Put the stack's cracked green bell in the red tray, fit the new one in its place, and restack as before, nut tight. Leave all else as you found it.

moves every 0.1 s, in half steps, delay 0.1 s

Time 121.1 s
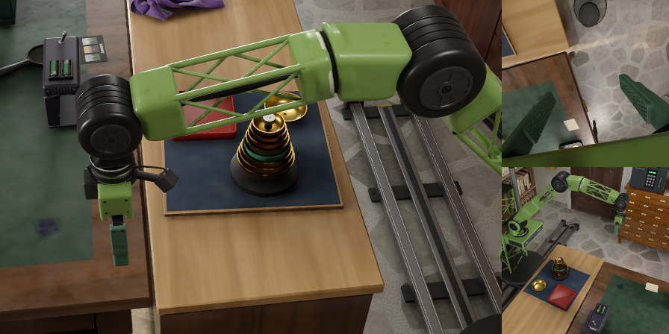C545 R454756465500600500515500401104e567681488

hold
R500496500
R500484500e500484500
R500468500e500466500
R500454500e500456500
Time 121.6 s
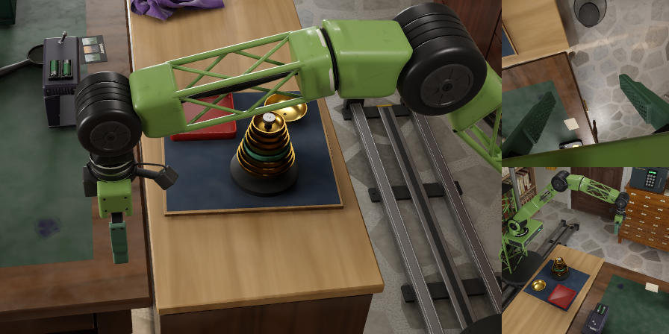C545 R454754465500600500515500401104e567680488

R500446500e500456500
R500452500e500458500
R500458500e500458500
R500462500e500458500
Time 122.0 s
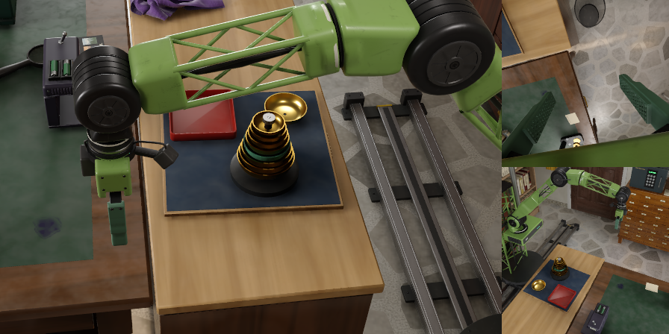C545 R454743465500600500515500401104e567671488

R500458500e500458500
R500458500e500458500
R500466500e500458500
R500480500e500466500
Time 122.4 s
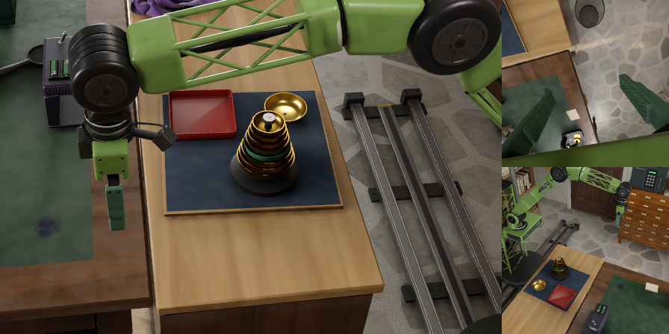C545 R454734465500600500515500401104e567662488

R500492500
hold
hold
hold
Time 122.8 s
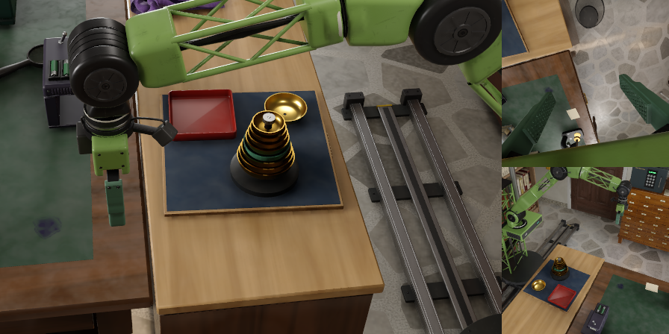C545 R454732465500600500515500401104e567657488

hold
R514506501500504500500
R534512502500508500500
R561518505500514500500
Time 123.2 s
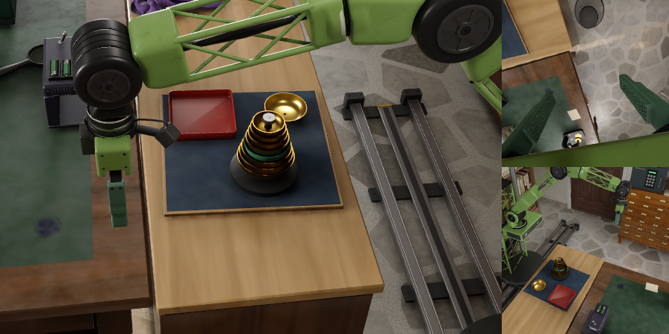C545 R456733465500600500513500401104e568656488

R581528507500520500500
R595534509500522500500
R601534508500524500500
R603534507500524500500
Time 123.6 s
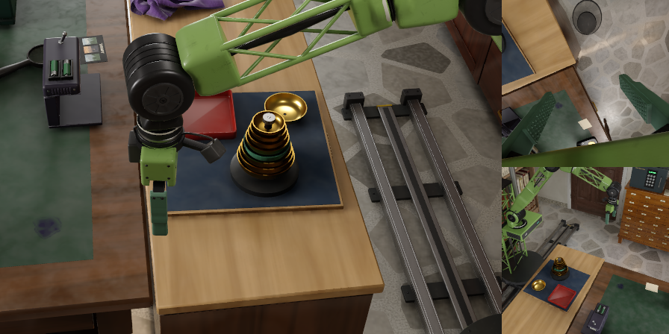C545 R474740467500600500498500400104e581646490

R603534507500524500500
R603536509500524498500
R603536509500524498500
R597534509500524498500
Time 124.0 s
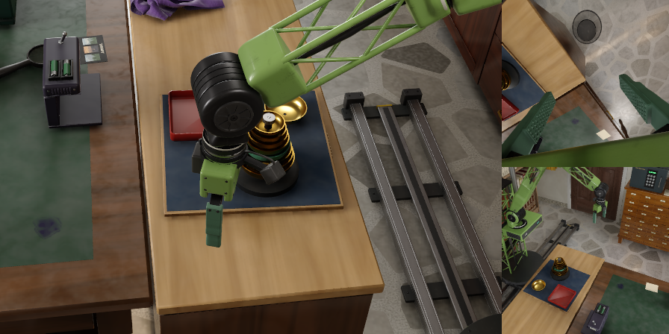C545 R497748469500600500480500402104e597635492

R589530507500522500500
R566524506500516500500
R545514503500510498500
R520508501
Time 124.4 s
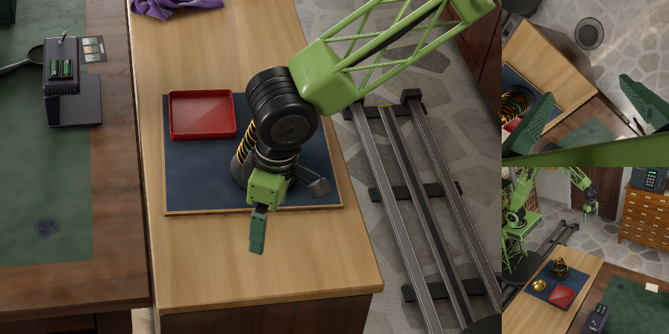C545 R514754470499600500466500406104e608629493

hold
hold
hold
B500500499
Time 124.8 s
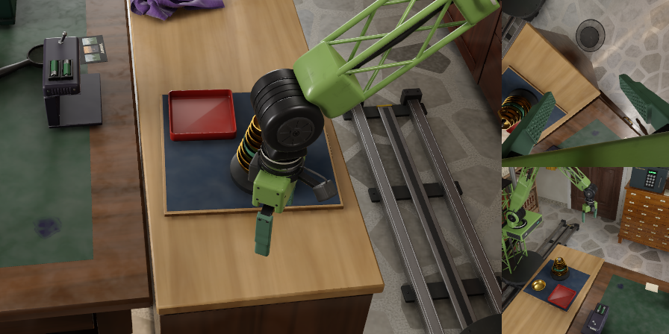C545 R516755470500600501465500406104e610628493

B500499492
B500498479
B500497464
R500500502 B500496451
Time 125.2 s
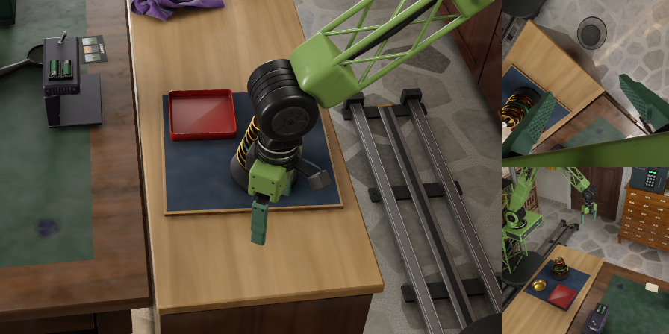C545 R514755479500600501461501408104e609628496

B500495441
B501494433
B501493429
B501493428
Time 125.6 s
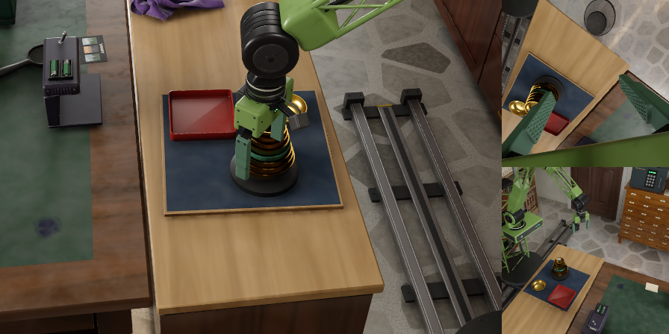C545 R510755515500600500445500417104e607628514

B502494431
B502495438
B501496447
B501497458
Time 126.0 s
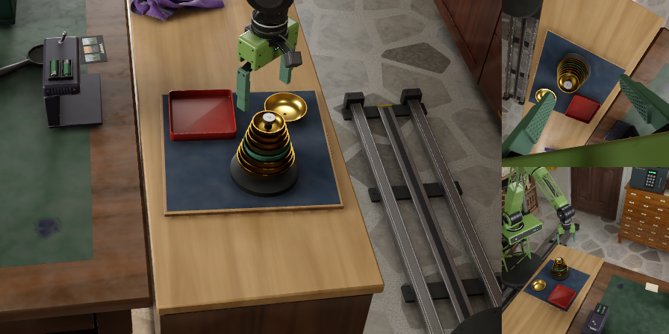C545 R513755555500600500429500429104e608628535

B501498472
B501499487
hold
hold
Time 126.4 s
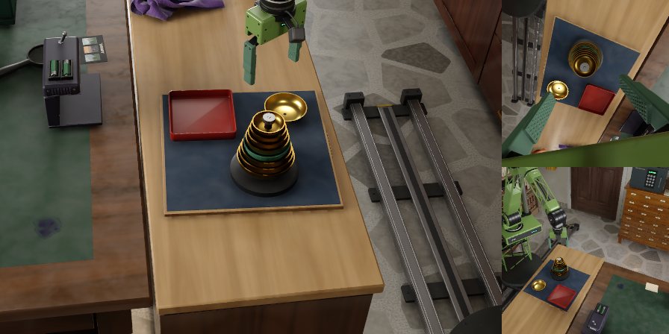C545 R516755569500600500424500435104e610628544

hold
hold
R500512500500508500460
R500526500500518500460
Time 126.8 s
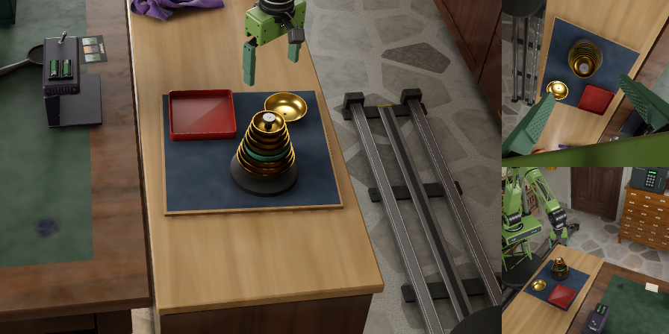C545 R516755569500600500424500435104e609628544

R500546500500532500460
R502562500500544500460
R504576501500554500460
R502580500500558502470
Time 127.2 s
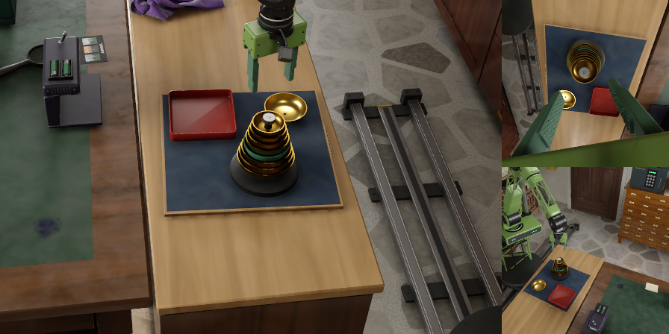C545 R516766569500600500409500458063e605631545

R502576500500556502500
R502568500500550500500
R502550500500536500500
R502532500500524500500
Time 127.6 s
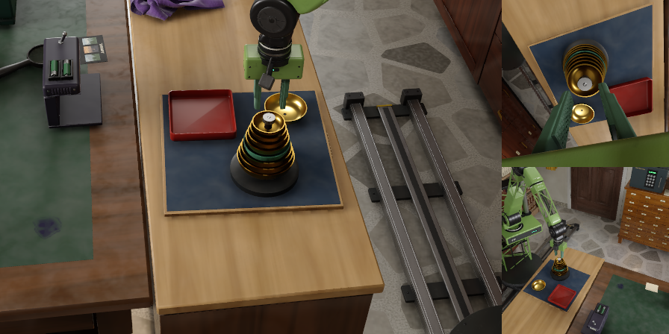C545 R517782569500600500400500496040e596636548

R502514500
R500506500
R500500500500500500500
hold
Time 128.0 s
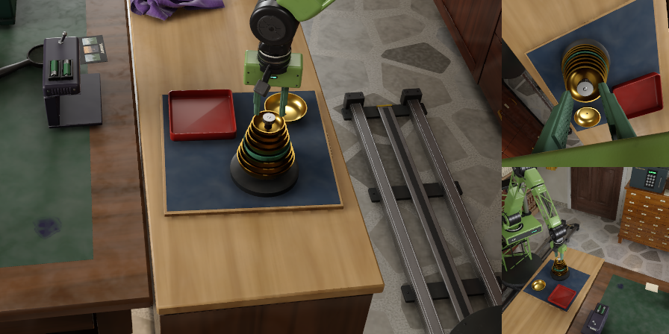C545 R517785569500600500400500504040e593638549

R500502500
R500510500
R500518500
R500526500
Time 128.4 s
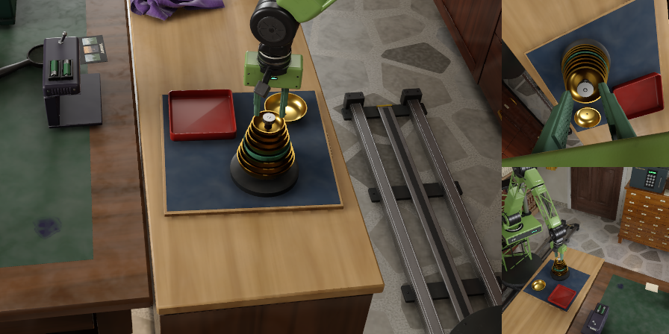C545 R517786569500600500400500504040e593638549

R500528500
R500518500
hold
hold
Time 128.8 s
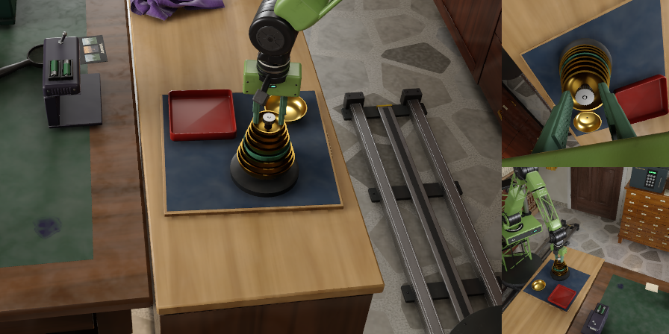C545 R517791569500600500400500504040e590640549

hold
R500502500500500500477
hold
hold
hold
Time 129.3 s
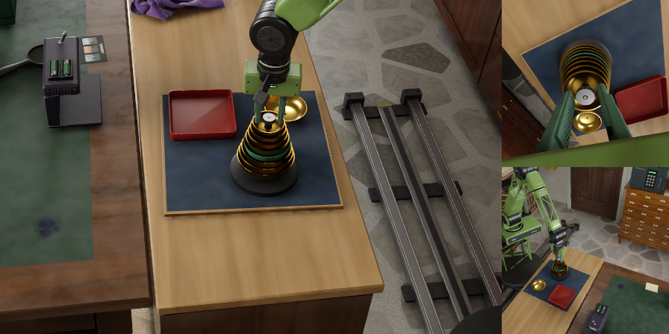C545 R517791569500600500400500504029e590640550

hold
hold
hold
hold
R500498498500484500500
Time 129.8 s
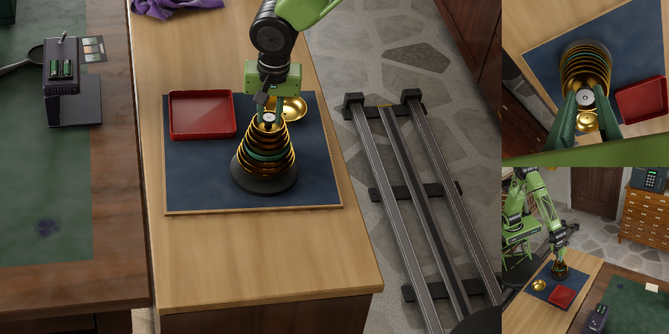C545 R517791569500600500400500504025e590640550

R500498498500466500500
R500498498500444500500
R500498498500428500500
R500498498500420500500
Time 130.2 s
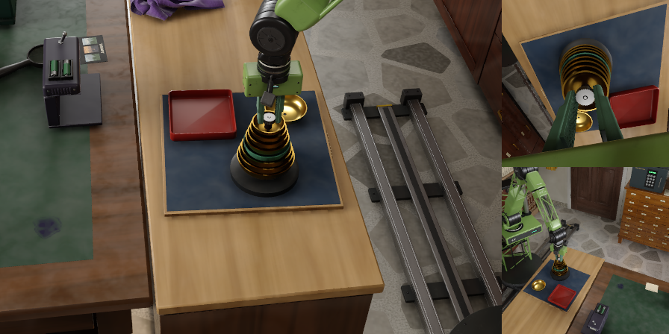C545 R517791569500600500402500481025e590640549

R500498498500418500500
R500498498500418500500
R500498498500420500500
R500498498500420500500
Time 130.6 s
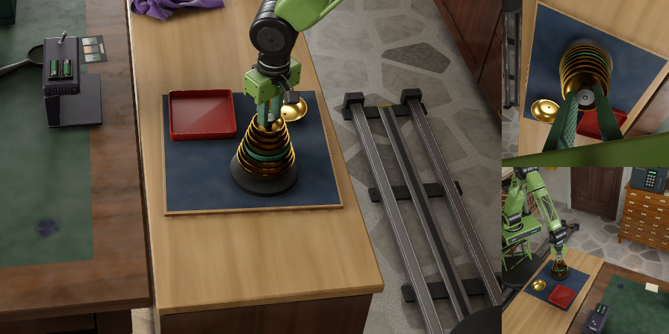C545 R517791569500600500430500429025e590640549

R500498498500418500500
R500498498500418500500
R500498498500420500500
R500498498500420500500
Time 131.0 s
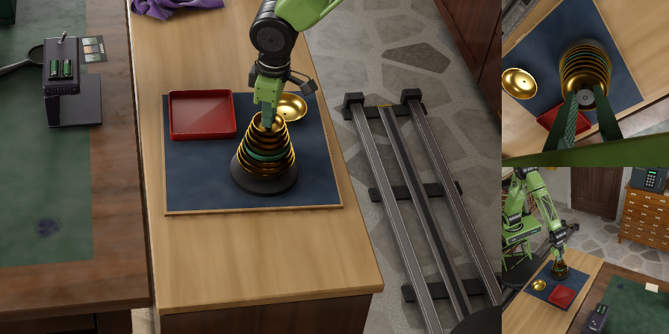C545 R517791569500600500483500401025e590640549

R500498498500420500500
R500498498500420500500
R500498498500420500500
R500498498500418500500
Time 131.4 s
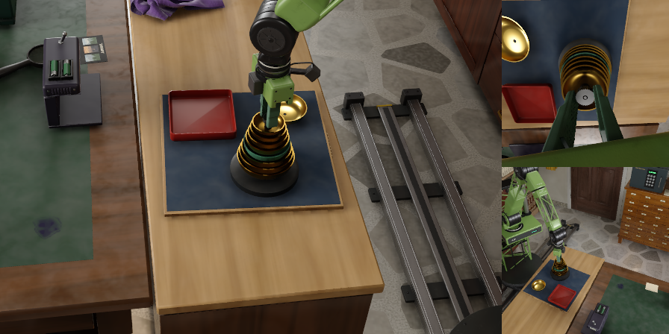C545 R517791569500600500541500409025e590640549

R500498500500418500500
R500498500498418500500
R500498500500418500500
R500498500500416500500
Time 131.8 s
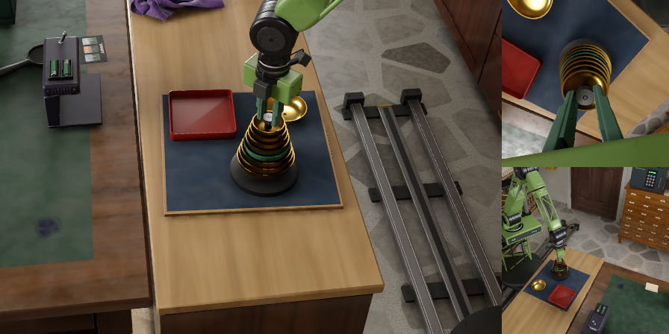C545 R517791569500600500586500449025e590640549

R500498500500416500500
R500498500500418500500
R500498500500418500500
R500498500500418500500
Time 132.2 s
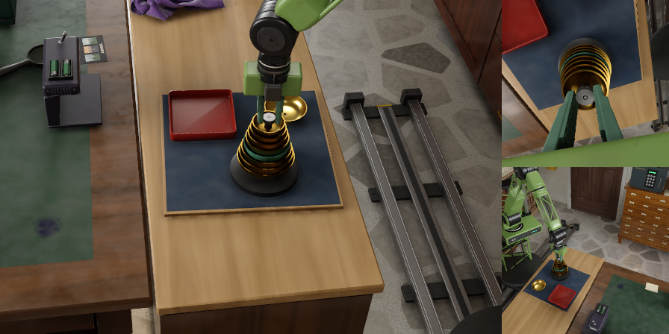C545 R517791569500600500600500510025e590640549

R500498500500418500500
R500498500500418500500
R500498500500426500500
R498496500500444500500
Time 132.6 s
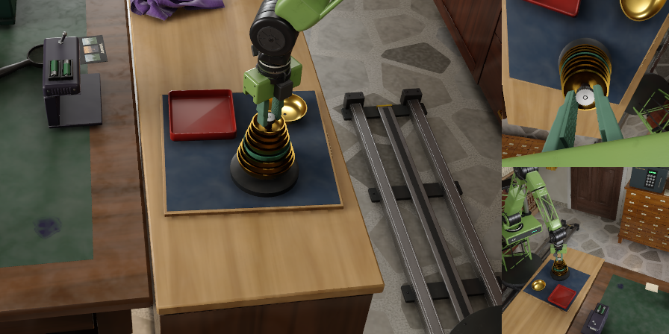C545 R517791569500600500575500566025e590640549

R498494500500464500500
hold
hold
R498494500500500500500
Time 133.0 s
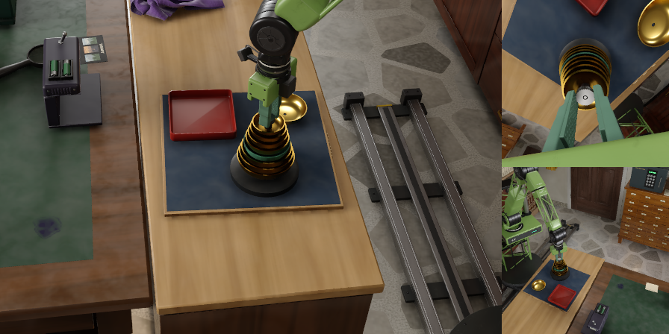C545 R517791569500600500553500585025e590640549

hold
hold
R500500500500500500500
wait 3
R500500500500500500510
R500500500500500500507
hold
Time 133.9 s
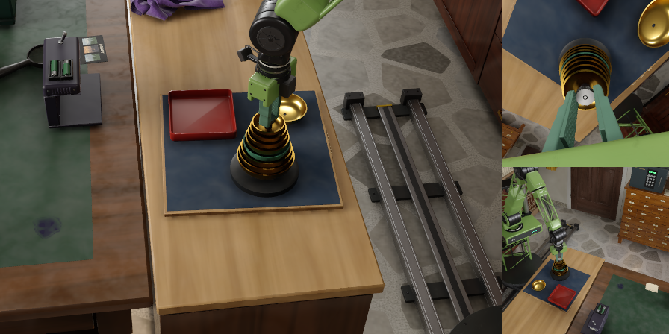C545 R517791569500600500552500585026e590640549

hold
R500500500500506500500
R500500498500520500500
R499498498500538500500
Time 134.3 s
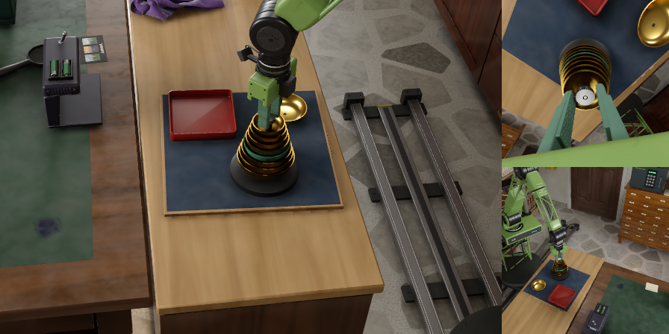C545 R517791569500600500554500584032e590640549

R498498500500560500500
R500500500500574500500
R500500500500580500500
R500500500500582500500
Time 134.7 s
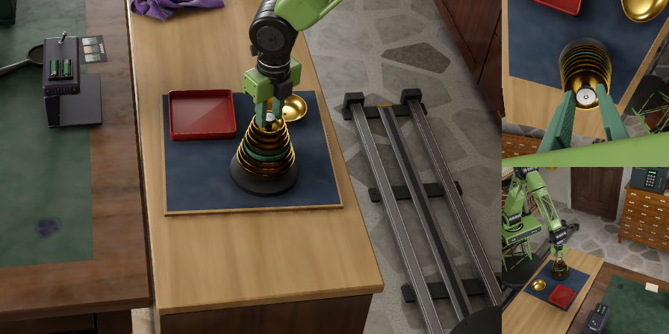C545 R517791569500600500583500556032e590640549

R500500500500582500500
R500500500500580500500
R500500500500580500500
R500500500500582500500
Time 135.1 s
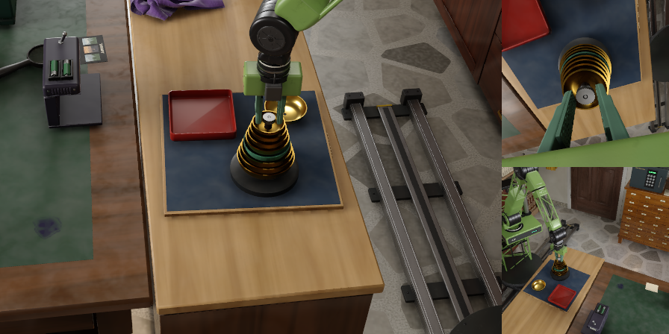C545 R517791569500600500600500497032e590640549

R500500500500582500500
R500500500500580500500
R500500500500580500500
R500500500500582500500
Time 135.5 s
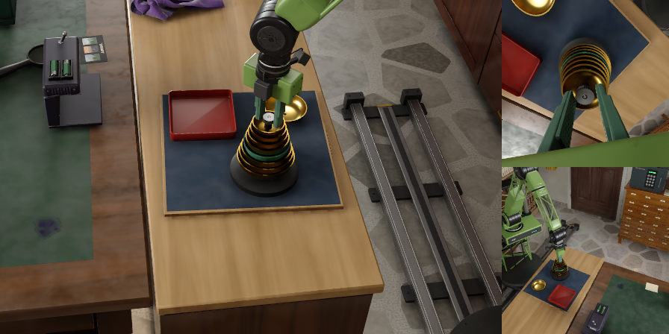C545 R517791569500600500580500440032e590640549

R500500500500582500500
R500500500500582500500
R500500500500580500500
R500500500500580500500
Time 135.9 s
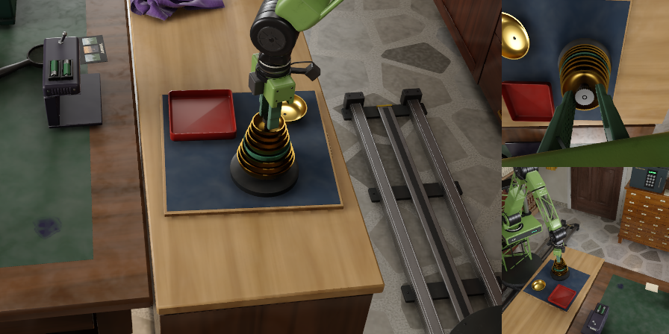C545 R517791569500600500530500405032e590640549

R500500500500582500500
R500500500500582500500
R500500500500580500500
R500500500500580500500
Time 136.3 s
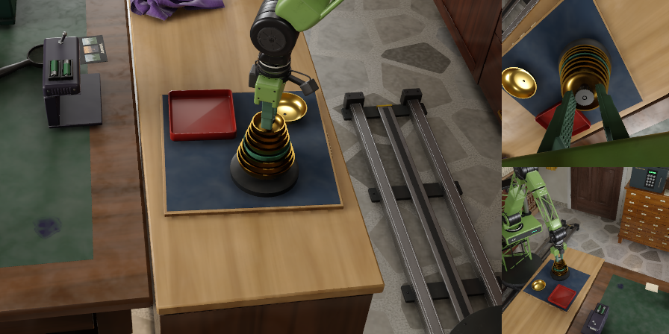C545 R517791569500600500469500405032e590640549

R500500500500582500500
R500500500500582500500
R500500500500582500500
R500500500500580500500
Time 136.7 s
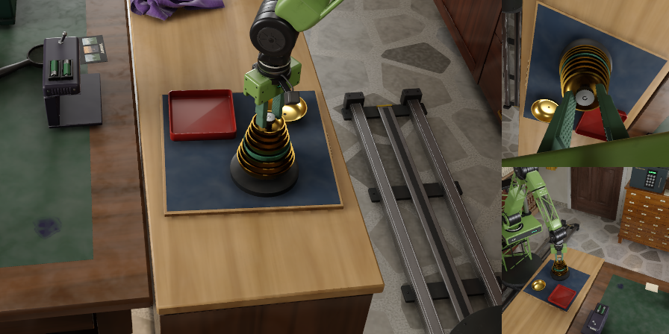C545 R517791569500600500420500440032e590640549

R500500500500580500500
R500500500500582500500
R500500500500582500500
R500500500500580500500
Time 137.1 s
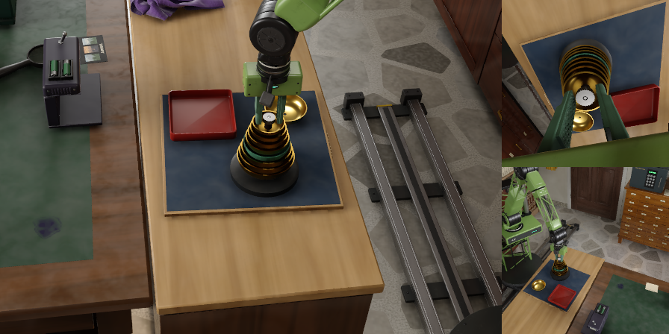C545 R517791569500600500400500498032e590640549

R500500500500580500500
R500500500500582500500
R500500500500582500500
R500500500500582500500
